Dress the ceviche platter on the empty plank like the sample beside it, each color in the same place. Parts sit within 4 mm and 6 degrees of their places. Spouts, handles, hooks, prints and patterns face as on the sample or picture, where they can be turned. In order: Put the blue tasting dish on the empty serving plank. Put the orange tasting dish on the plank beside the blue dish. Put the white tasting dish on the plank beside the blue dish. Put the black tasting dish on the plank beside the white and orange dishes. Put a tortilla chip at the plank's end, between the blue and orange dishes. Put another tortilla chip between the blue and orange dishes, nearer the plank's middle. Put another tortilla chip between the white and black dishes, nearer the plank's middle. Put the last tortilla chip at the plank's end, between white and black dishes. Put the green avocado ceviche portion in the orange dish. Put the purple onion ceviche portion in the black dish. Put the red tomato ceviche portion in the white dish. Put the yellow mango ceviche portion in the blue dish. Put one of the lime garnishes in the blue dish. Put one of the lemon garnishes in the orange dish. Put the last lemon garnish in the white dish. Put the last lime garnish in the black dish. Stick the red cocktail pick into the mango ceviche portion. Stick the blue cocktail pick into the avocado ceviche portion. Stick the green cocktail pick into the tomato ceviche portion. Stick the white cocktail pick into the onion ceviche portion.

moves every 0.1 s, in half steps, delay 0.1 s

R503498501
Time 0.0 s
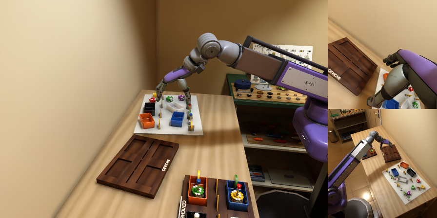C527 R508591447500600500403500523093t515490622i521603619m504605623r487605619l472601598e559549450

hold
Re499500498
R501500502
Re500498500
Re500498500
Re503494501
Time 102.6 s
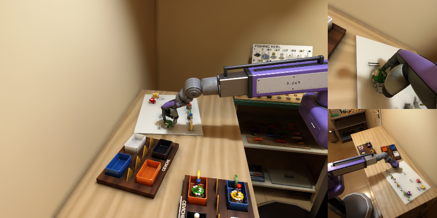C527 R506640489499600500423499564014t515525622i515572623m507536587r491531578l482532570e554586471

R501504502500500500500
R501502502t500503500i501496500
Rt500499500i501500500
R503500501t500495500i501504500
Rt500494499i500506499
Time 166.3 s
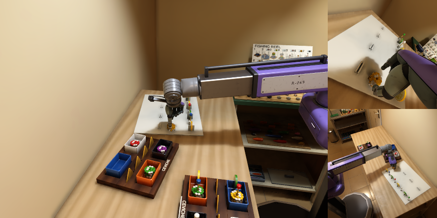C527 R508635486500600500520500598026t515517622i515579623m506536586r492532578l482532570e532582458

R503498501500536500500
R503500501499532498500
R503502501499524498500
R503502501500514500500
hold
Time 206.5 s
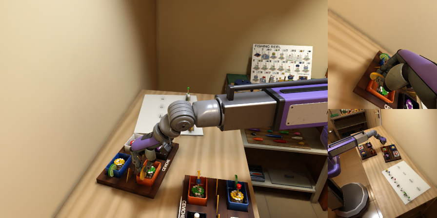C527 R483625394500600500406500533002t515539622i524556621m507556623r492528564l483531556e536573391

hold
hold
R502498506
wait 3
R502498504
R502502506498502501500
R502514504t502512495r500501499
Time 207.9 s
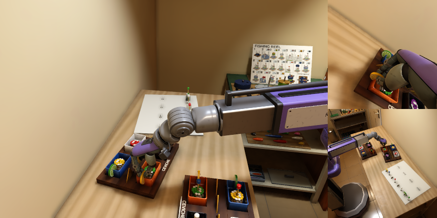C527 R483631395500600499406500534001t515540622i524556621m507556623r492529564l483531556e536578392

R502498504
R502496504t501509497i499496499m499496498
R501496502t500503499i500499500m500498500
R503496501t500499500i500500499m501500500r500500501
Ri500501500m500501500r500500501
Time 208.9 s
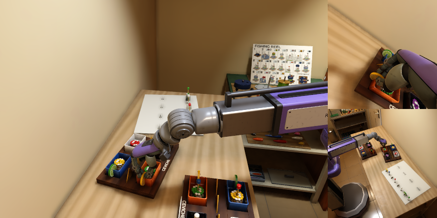C527 R483632395500600499406500534007t515537622i524559621m507559622r492529564l483530556e536579392

Rt500497501i500503501m500503501r500500504l500499504
Ri500504501r499501509l500500508
Rt500498500l500500507
Ri499502501l500502509
Ri499500501r500501503
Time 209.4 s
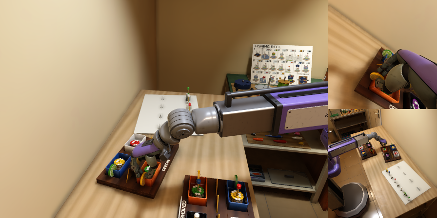C527 R483632395500600499406500534014t515534622i524563622m507562623r492529572l483530563e536579392

Ri500499500r500501503
Ri500498500r500501503
R501492502l500501502
R501482502l500501502
R511476515l500501502
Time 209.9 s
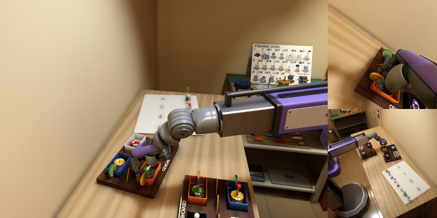C527 R483631395500600499406500534014t515533622i524563623m507562623r491531577l482532569e536579392

R524478540500498500500
R539482566500496500500
R550486585500494500500
R556490594500492500500
R557494597502492499500
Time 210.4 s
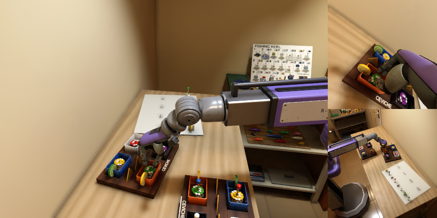C527 R491626409500600499405500531014t515533622i524562623m507562623r491531578l482532570e546574406

R557496597502492499500
R557498597500492500500
R557498597500492500500
R554498596502492499500
R554498596502492499500
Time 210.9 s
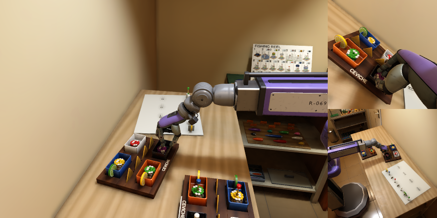C527 R504626432500600499403500524014t515533622i524562623m507562623r491531578l482532570e557574424

R557500597500490500500
R557500597500490500500
R556500596502492499500
R556500596502492499500
R556502596502492499500
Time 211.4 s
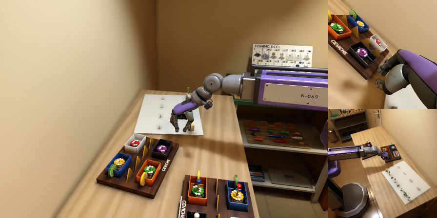C527 R518626456500600500401500516014t515533622i524562623m507562623r491531578l482532570e569574445

R551504589502494499500
R544508577500496500500
R533512557500496500500
R519514533
R509512516
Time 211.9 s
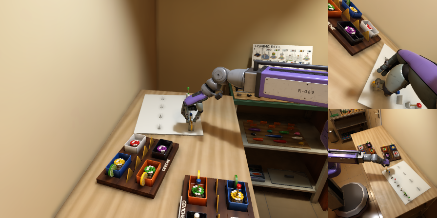C527 R530628477499600500401499511014t515533622i524562623m507562623r491531578l482532570e579576463

hold
hold
hold
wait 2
R501500497
hold
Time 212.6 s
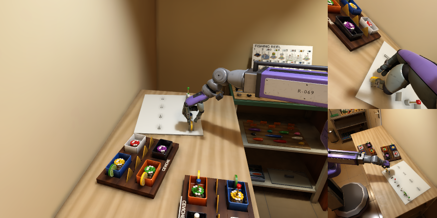C527 R532630479500600500401500510014t515533622i524562623m507562623r491531578l482532570e579577465

hold
hold
R501496506500498500500
R502494514500496500500
R502498519
R503504516500498500500
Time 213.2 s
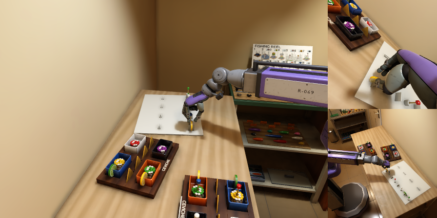C527 R532629480500600500400500509014t515533622i524562623m507562623r491531578l482532570e579577466

hold
R502500504500498500500
hold
hold
hold
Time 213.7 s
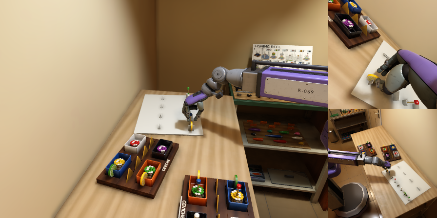C527 R532630483500600500400500507014t515533622i524562623m507562623r491531578l482532570e579577468

R501506497499498498500
R500514496499496498500
R501516497
R502516499
R502512499
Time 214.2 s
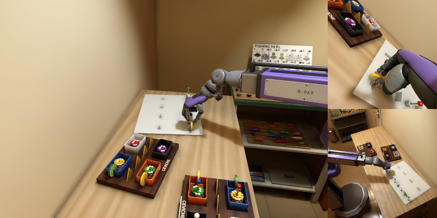C527 R532633482501600500400501506014t515533622i524562623m507562623r491531578l482532570e579579469

R502510499
hold
hold
hold
Rt500503500i500496499m499496500
Rt500504500i500494499m499494500
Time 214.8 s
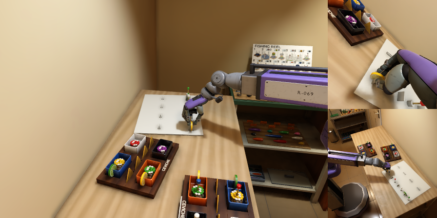C527 R532635482501600500400501506014t515533622i524562623m507562623r491531578l482532570e579581469

Rt500504500i500496499
Rt500504500i500499500m500494500
Rt500504500i500498500m500495500
Rt500499500i500495499m500495500
Ri500498499m500500499
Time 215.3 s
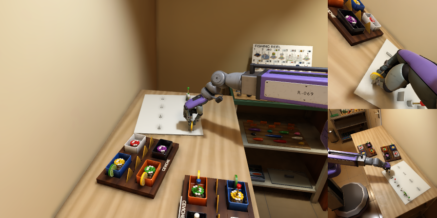C527 R532635482501600500400501506004t515537622i524557622m506555624r491531578l482532570e579581469

Rt500506498m500497498r500500499
Rt501513496i499500500m500496498r500499496l501499498
Rt501515494i499497499m500493497l501499496
Rt501513495i499495499r500499496l502499496
Ri499494498m499492496r500499496l502500496
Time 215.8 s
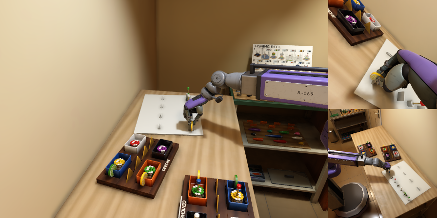C527 R532635482501600500400501506002t516539621i524557622m507554623r492530575l482531567e579581469

Rt501511496r500499496l501500496
Rr500499496l501499496
Rr500499496l501499496
R500496500r500499496l501500496
R500488500
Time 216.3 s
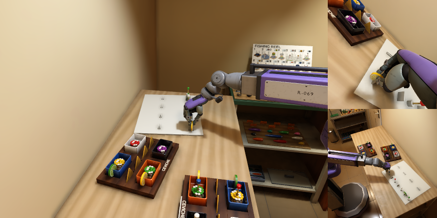C527 R532634482501600500400501506001t516539622i524556621m506554623r492529570l484530560e579581469

R500478500r500499496l500500498
R502468499
R499460498r500500496l500500499
R482456493
R461458484500502500500
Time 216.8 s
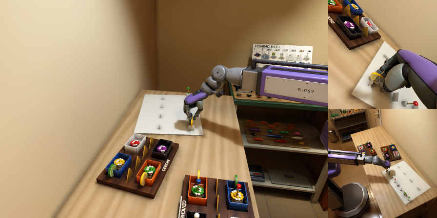C527 R530626482501600500400501506001t516539622i524556621m506554623r492528566l483531557e578574468

R431464471500506500500
R410476463500508500500
R399486458501508502500
R396492455501508502500
R396496455499510503500
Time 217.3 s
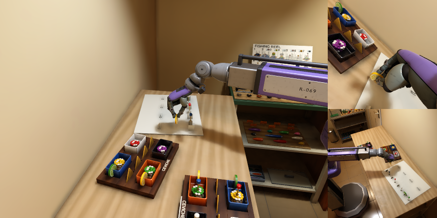C527 R511621473501600500401501511001t516539622i524556621m506554623r492528565l483531557e562570462

R394498456499510503500
R397500457501510502500
R399502458501508502500
R410506463500506500500
R426508469498506501500
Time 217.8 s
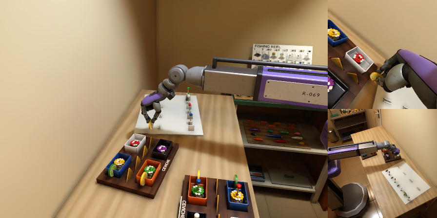C527 R483621462501600500402501519001t516539622i524556621m506554623r492528565l483531557e537570452

R454512479
R478514490501502502500
R494510496
hold
hold
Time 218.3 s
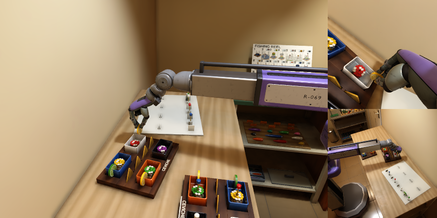C527 R474625458501600500402501522001t516539622i524556621m506554623r492528565l483531557e526573448

hold
hold
hold
R503496503
hold
R503496501
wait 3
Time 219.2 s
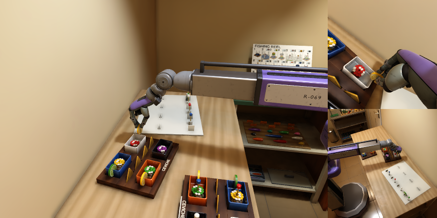C527 R474624459501600500402501522001t516539622i524556621m506554623r492528565l483531557e526573448

R504502498502500506500
R506506498504498509500
R504518498
R502528499
R502534499
R503530501
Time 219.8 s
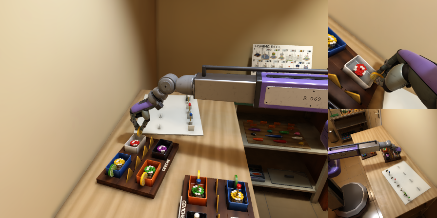C527 R474628458497600502402496521001t516539622i524556621m506554623r492528565l483531557e528577447

R501520502t500512496r500501498
hold
R502498499
R503496501t500509496i499497499m500495498
Rt500503499i500499500m500498499r500500499
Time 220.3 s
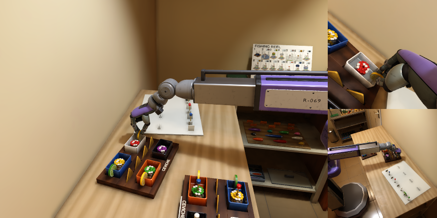C527 R474632458497600502402496521001t515539622i524556621m506554623r492529565l483531557e528580447

Rt500499500i501500500m500500499r500499500
Ri500501500m499500500
Rt500499500m500501500
Rt500499500i500501500
Rt500497500i500503500m500503500r500501500
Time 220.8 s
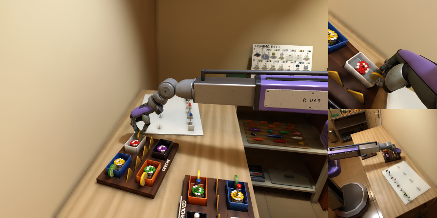C527 R474632458497600502402496521005t515537622i524558622m506555623r492528566l483531557e528580447

Rt500497500
Rt500497499i500503500m500503499r500501502l500500502
Rt500498500i500504501m500505500r499500503l500499505
Rr499500503l499501507
Rm500503500r499500503l499500505
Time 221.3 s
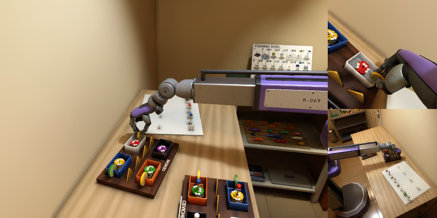C527 R474632458497600502402496521012t515533622i524562622m506559623r492529568l483530559e528580447

Rr500501503l499502508
Ri500499500r500501503
Rr500501503l500501506
Rr500501503
R502492499r500501503l500501502
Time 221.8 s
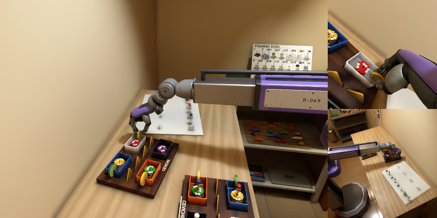C527 R474632458497600502402496521015t515532622i524563623m506562623r492530575l482532568e528580447

R502480499r500501503l501501502
R509468511
R521458534
R537458560500498500500
R551468583
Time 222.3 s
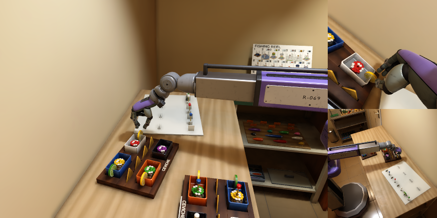C527 R477625462497600502402496521015t515532622i524563623m506562623r492531578l482532570e529575449

R556478596500496500500
R559486601499496498500
R559492603499494498500
R561496602
R560498600500496500500
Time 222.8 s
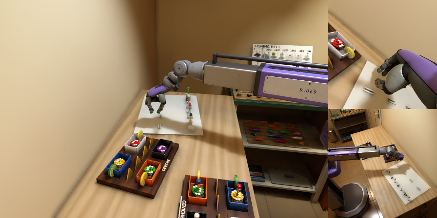C527 R493621490497600501401497516015t515532622i524563623m506562623r492531578l482532570e544571475

R560498600499496498500
R558500599499494498500
R559498601501494497500
R560498600
R560498600499496498500
